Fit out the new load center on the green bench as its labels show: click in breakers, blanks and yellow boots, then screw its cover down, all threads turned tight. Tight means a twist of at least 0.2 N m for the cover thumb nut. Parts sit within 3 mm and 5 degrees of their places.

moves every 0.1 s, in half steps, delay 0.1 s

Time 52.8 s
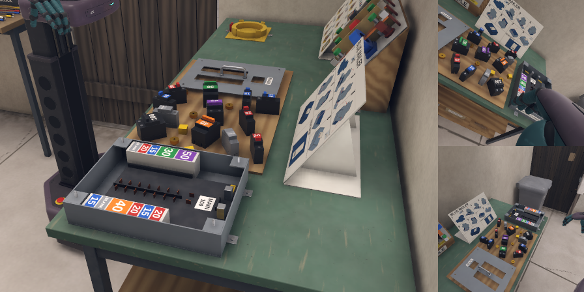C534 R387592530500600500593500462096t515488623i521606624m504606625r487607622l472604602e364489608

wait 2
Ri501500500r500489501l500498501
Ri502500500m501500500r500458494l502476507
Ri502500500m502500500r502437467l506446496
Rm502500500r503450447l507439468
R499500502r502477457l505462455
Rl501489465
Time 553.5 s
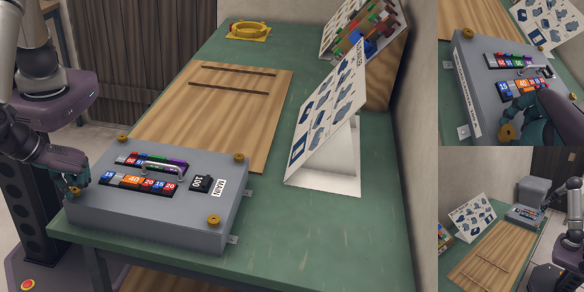C534 R425647420501600500591499541003t503534624i528559625m506545569r490542562l478541555e394543475

Rt515514495
Rt515516494i494485493
Ri494484493
Rt513519493
Rt512520493
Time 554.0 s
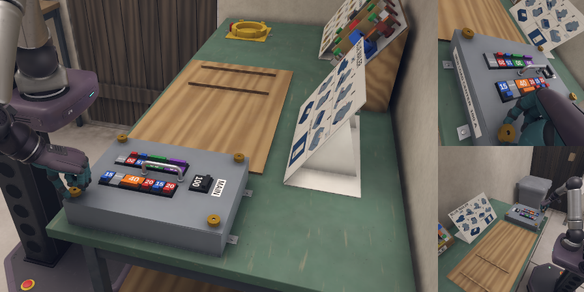C534 R425647420501600500591499541010t511529624i519563625m506545569r490542562l478541555e394543475

Ri501482494
Rt503500499i499502500
Rt502497499i499505500
Rt500497500
Rt494499500i505502500
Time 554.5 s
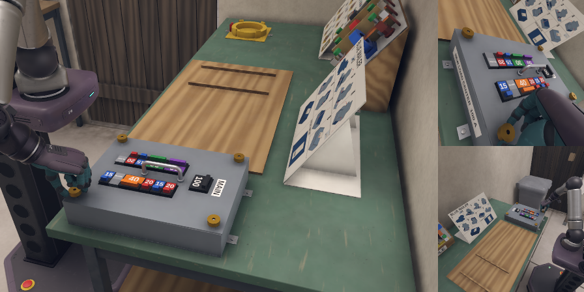C534 R425647420501600500591499541015t517526624i515567625m506545569r490542562l478541555e394543475

Rt488502500i512498500
Rt484506500i515494500
Rt489508500i511492500
Rt498510500i502490499
Rt508514498i494486496
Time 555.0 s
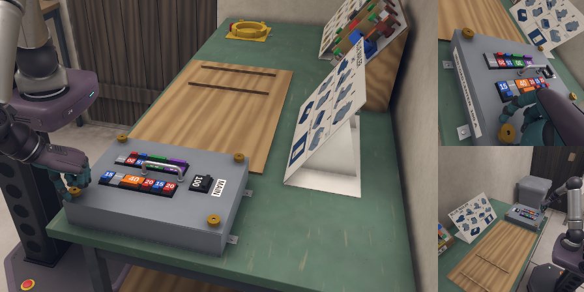C534 R425647420501600500591499541007t501532624i531562625m506545569r490542562l478541555e394543475

Rt513517497i492483494
Rt515512498i493487495
Rt515512498
Rt515513497i492487495
Rt514514495i493486494
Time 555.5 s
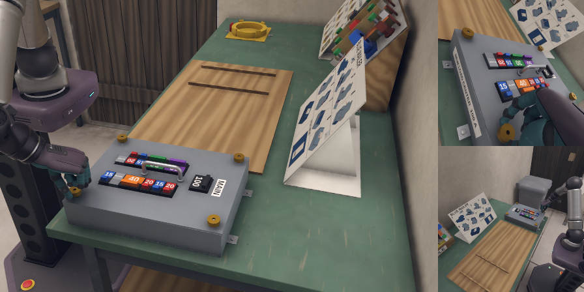C534 R425647420501600500591499541005t505533625i527560625m506545569r490542562l478541555e394543475

Rt514516494i494485493
Rt513518493i495484493
hold
Rt510520493i496483494
hold
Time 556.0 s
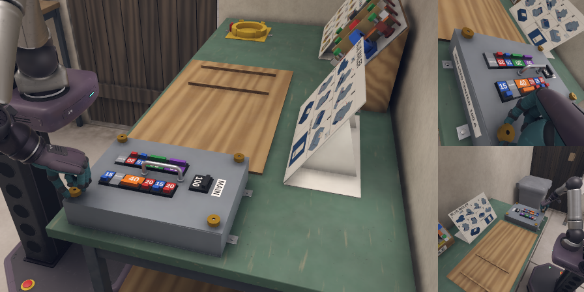C534 R425647420501600500591499541010t514529625i519563625m506545569r490542562l478541555e395543475

Rt503500499i497501500
Rt501497499i499504500
Rt501496500i500505500
Rt497498500i503503500
Rt490500500i509500500
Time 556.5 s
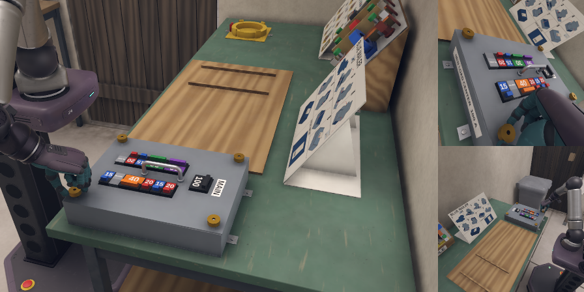C534 R425647420501600500591499541015t518526624i515568625m506545569r490542562l478541555e394543475

R499500502t485504500i514496500
Rt485507500i513493500
Rt493509500i506492499
Rt504513499i497488497
Rt512517497i492484495
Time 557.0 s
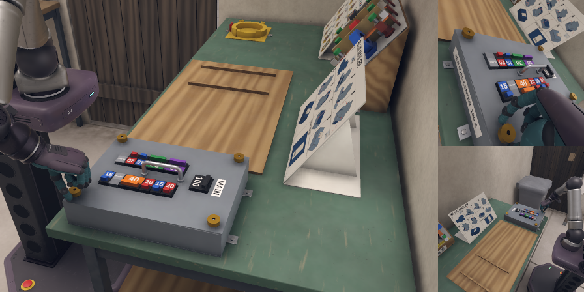C534 R425647420501600500591499541005t501533624i530560625m506545569r490542562l478541555e394543475

Rt516512498
hold
Rt515512497i494487495
Rt514513496i493487494
Rt514515495
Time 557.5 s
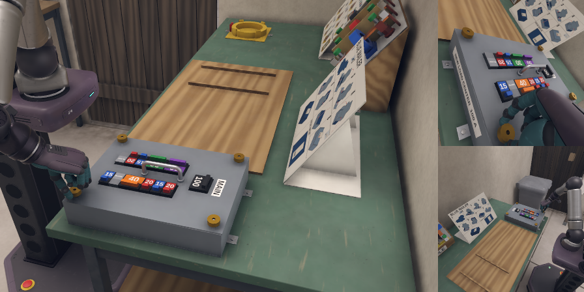C534 R425647420501600500591499541004t505533625i527559625m506545569r490542562l478541555e394543475

Rt514516494i493485493
Rt514518493
Ri496484494
Rt511520493
Rt505501499i497501500
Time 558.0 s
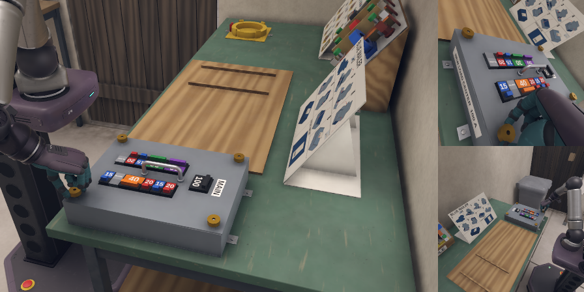C534 R425647420501600500591499541010t514529625i518563625m506545569r490542562l478541555e395543475

Rt503499499i497503500
Rt503497500i498505500
Rt500497500i500504500
Rt493499500i506502500
Rt486503500i512498500
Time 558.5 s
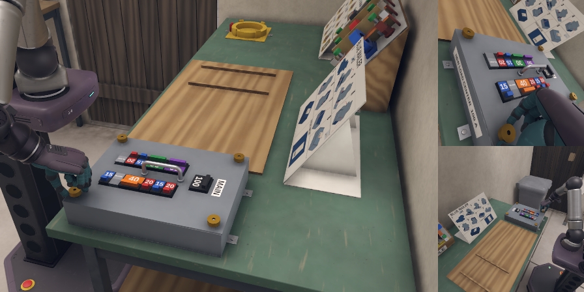C534 R425647420501600500591499541016t517526624i516568625m506545569r490542562l478541555e394543475

Rt484507500i514494500
Rt490508499i510492499
Rt500511499i501489498
Rt510515498i494485496
Rt513517497i491483494
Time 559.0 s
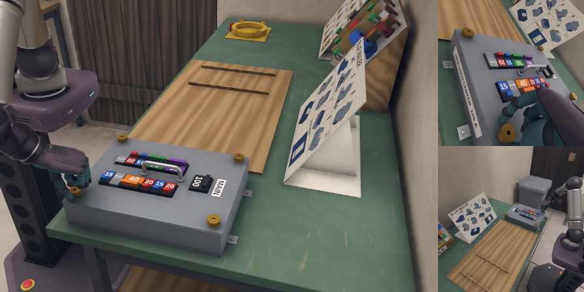C534 R425647420501600500591499541003t502534624i530559625m506545569r490542562l478541555e394543475

Rt515512498i493487495
hold
Rt515513497i494487495
Rt515514495i493487494
Rt515515494
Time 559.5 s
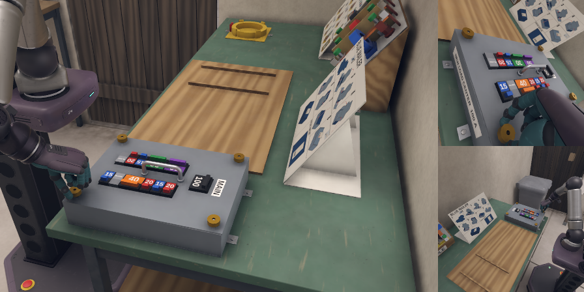C534 R425647420501600500591499541005t505533625i526560625m506545569r490542562l478541555e394543475

Rt515517493i494485493
Ri495484493
Rt512520493
hold
Rt503500499i498502500
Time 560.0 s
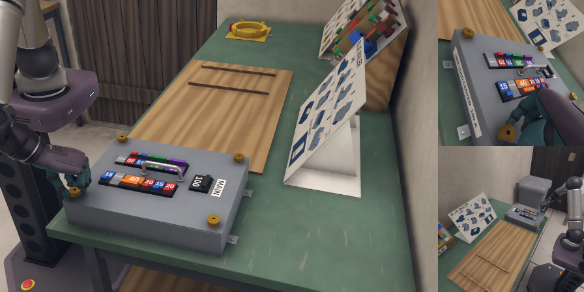C534 R425647420501600500591499541010t515529624i516564625m506545569r490542562l478541555e395543475

Rt502497499i499505500
Rt500497500
Rt495498500i504503500
Rt488501500i510499500
Rt485505500i515495500
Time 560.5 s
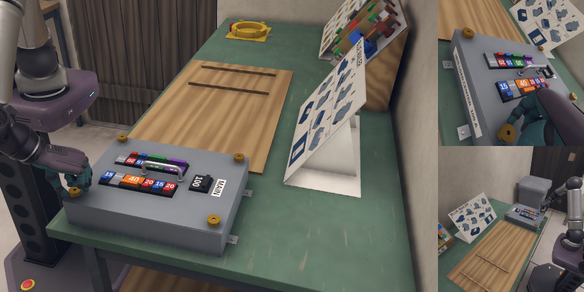C534 R425647420501600500591499541016t514525624i517569625m506545569r490542562l478541555e394543475

Rt487507500i513493500
Rt496510500i504491499
Rt506514499i496487497
Rt512517497i491483495
Rt516512498i493487496
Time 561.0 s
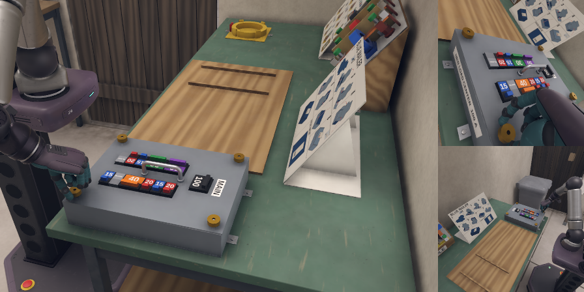C534 R425647420501600500591499541003t502534624i529559625m506545569r490542562l478541555e394543475

Ri493487495
Rt515512497
Rt514514496i493486494
Rt515516494i494486493
Ri494485493
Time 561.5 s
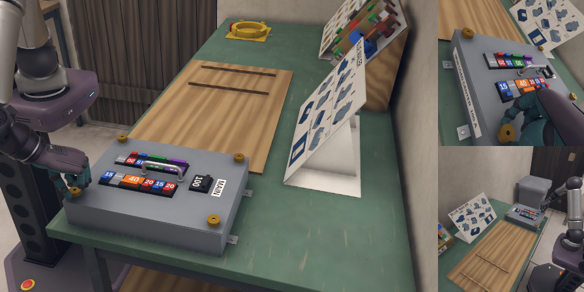C534 R425647420501600500591499541007t506531625i524561626m506545569r490542562l478541555e394543475

Rt514519493
Ri497483494
Rt510521493
Rt504501499i497501500
Rt503498499i498503500
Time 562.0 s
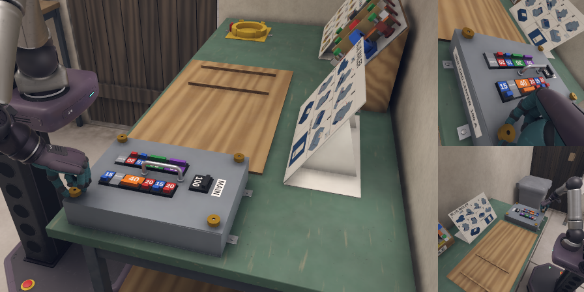C534 R425647420501600500591499541011t516529625i517564625m506545569r490542562l478541555e394543475

Rt502497499i498504499
Rt498498500i501503500
Rt491500500i508501500
Rt485503500i513497500
Rt485507500i514494500
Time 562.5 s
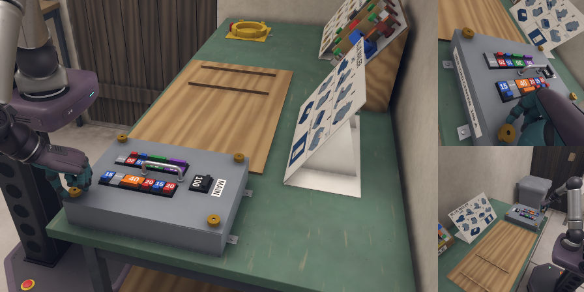C534 R425647420501600500591499541016t512526624i520568625m506545569r490542562l478541555e394543475

Rt492508500i508492500
Rt502512499i499489498
Rt510516497i492484495
Rt513517497i491483494
Rt514512498i493487495
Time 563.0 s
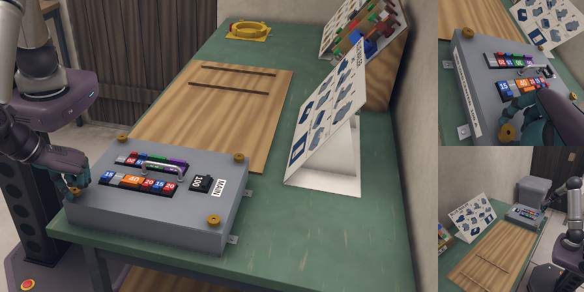C534 R425647420501600500591499541002t502535624i528559625m506545569r490542562l478541555e394543475

Rt515512498
Rt515513496i494487494
Rt515515495i494486494
Rt515516494i494485493
Ri494484493
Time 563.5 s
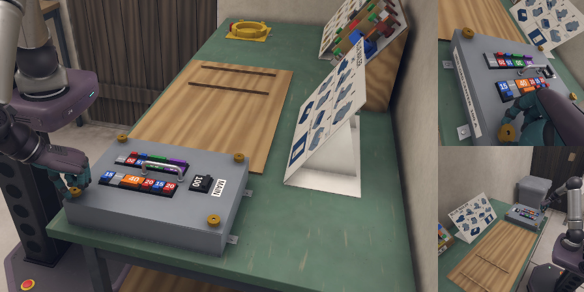C534 R425647420501600500591499541007t507531625i524562626m506545569r490542562l478541555e394543475

Rt513519493
hold
Rt509521493i500482494
Rt503500499i498502500
Rt503497499i499505500
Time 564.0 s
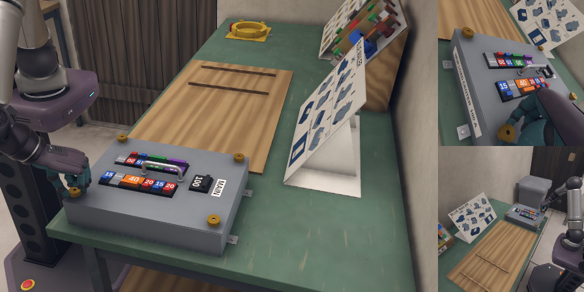C534 R425647420501600500591499541011t516528625i515564625m506545569r490542562l478541555e395543475

Rt501497499
Rt495499500i506502500
Rt487502500i511498500
Rt484506500i515494500
Rt488508500i510493500
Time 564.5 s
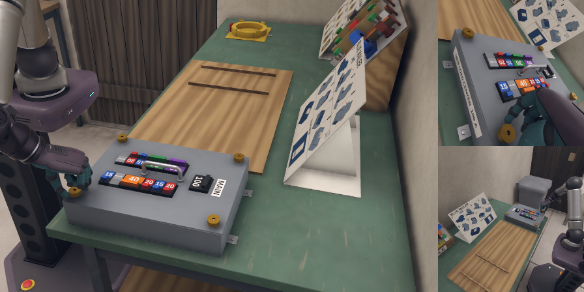C534 R425647420501600500591499541015t508526624i523567625m506545569r490542562l478541555e394543475

Rt498510500i503491499
Rt508515498i495486496
Rt513517497i492483494
Rt516512498i493487495
Rt515512498
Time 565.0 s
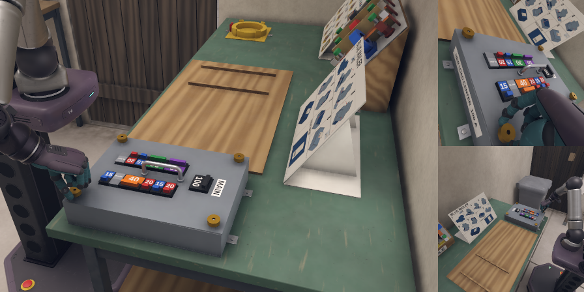C534 R425647420501600500591499541002t502534624i529559625m506545569r490542562l478541555e394543475

Rt515513497i492487495
Rt514515495i492486494
Rt514516494
Rt513518493i495484493
Rt512520493i496483493
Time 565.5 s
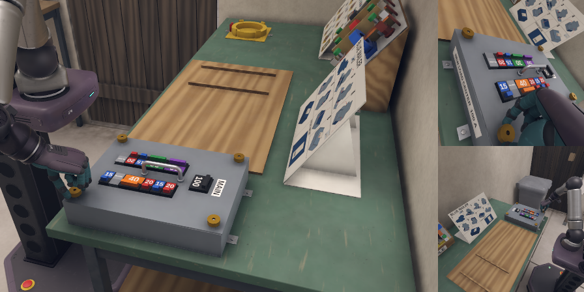C534 R425647420501600500591499541009t510529625i522562626m506545569r490542562l478541555e394543475

hold
Rt508521493
Rt501500499i498501500
Rt501497499i499505500
Rt500496499i499505500
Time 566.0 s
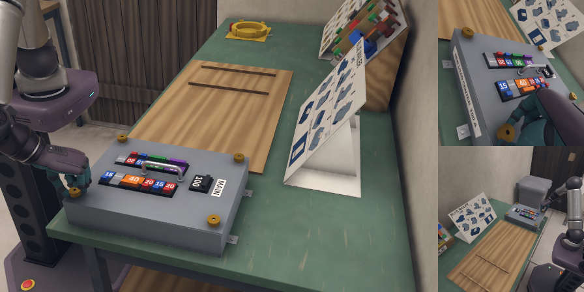C534 R425647420501600500591499541012t517528625i515565625m506545569r490542562l478541555e395543475

Rt497498500i503503500
Rt490501500i509500500
Rt485505500i514496500
Rt485507500i513493500
Rt493509500i506492499
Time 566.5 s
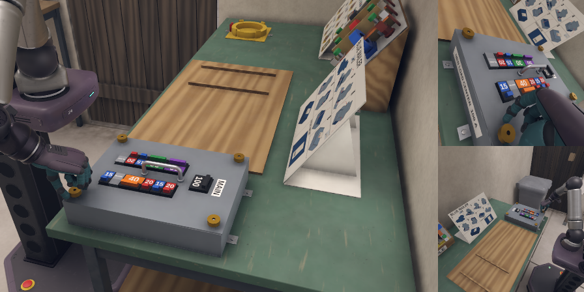C534 R425647420501600500591499541013t505528624i527566625m506545569r490542562l478541555e394543475

Rt504513499i497488497
Rt512517497i492484495
Rt516512498i493487496
hold
Rt515511497i494487495
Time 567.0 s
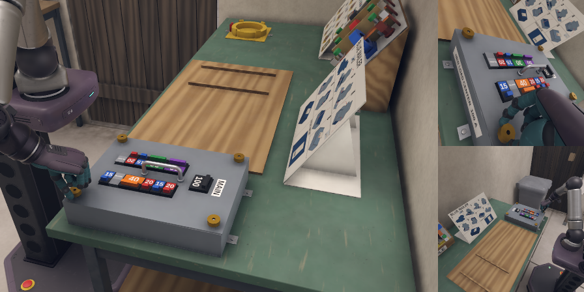C534 R425647420501600500591499541002t504535624i528559625m506545569r490542562l478541555e394543475

Rt514513496i493487494
Rt514515495
R497500503t514516494i494485493
Rt513518493i495484493
Rt512519493
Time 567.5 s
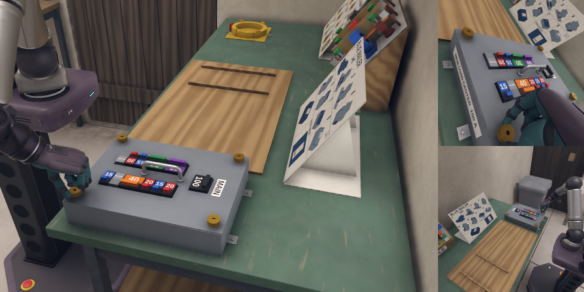C534 R425647420501600500591499541008t510530624i522562625m506545569r490542562l478541555e395543475

Rt511520493i498483494
Rt505501499i497501500
Rt504498499i498503500
Rt503496500i498505500
Rt499497500i500504500
